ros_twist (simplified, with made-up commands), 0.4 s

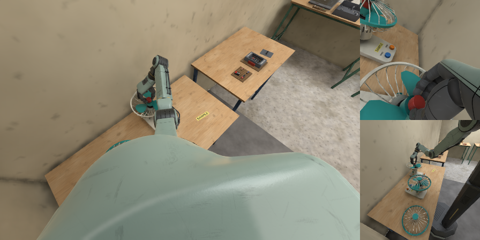R 674 -52 232, -1 0 -100, 4 100 0, 26, tips 19 32 149, 31 76 150, 8 78 150, -13 48 79. Base. Camera 89 -25 975, 42 -19 -89, -40 -92 0

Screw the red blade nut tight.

twist: {linear: {x: 0.000, y: 0.000, z: 0.000}, angular: {x: -0.01, y: -0.01, z: -1.40}}
gripper: {position: 0.009}
thumb: {thumb_x: 0.005, thumb_y: 0.038, thumb_z: -0.012}
index: {index_x: -0.005, index_y: -0.018, index_z: -0.004}
middle: {middle_x: -0.002, middle_y: -0.021, middle_z: -0.007}
ring: {ring_x: 0.000, ring_y: 0.002, ring_z: -0.014}
cmd_vel: {linear: {x: 0.000, y: 0.000}, angular: {z: 0.000}}
